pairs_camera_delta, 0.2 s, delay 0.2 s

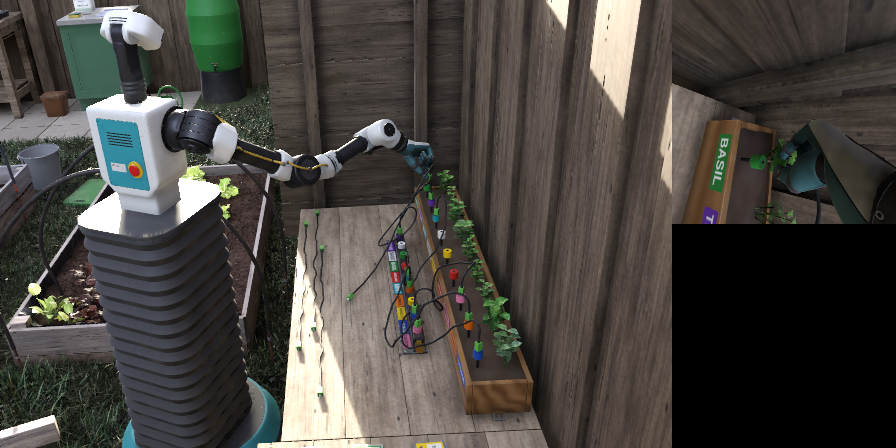R 301 -162 2213, 53 85 7, 58 -42 70, 0, tips 15 38 124, 16 59 125, 7 45 62, -11 42 56, -22 42 51. Base. Camera 1066, -6 -88 -47

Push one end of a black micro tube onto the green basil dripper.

position x=-1 y=+3 z=-1 rotation rx=-1.1 ry=+0.4 rz=-1.5 grip=+1 thumb thumb_x=+3 thumb_y=+26 thumb_z=-11 index index_x=+5 index_y=-26 index_z=-12 middle middle_x=+0 middle_y=+0 middle_z=+0 ring ring_x=+0 ring_y=+0 ring_z=+0 little little_x=+1 little_y=+0 little_z=+0 | base forward=+0 left=+0 turn_left=+0.0
